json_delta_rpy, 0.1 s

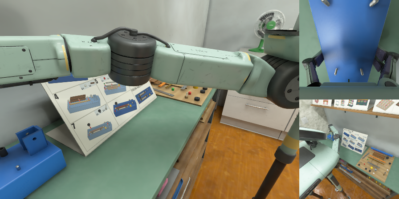R 693 519 35, 0 0 -100, 100 -1 0, 110. Base. Camera 323 460 323, 46 -77 -45, -86 -51 0

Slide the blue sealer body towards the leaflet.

{"arm": {"grip": 0.83}}
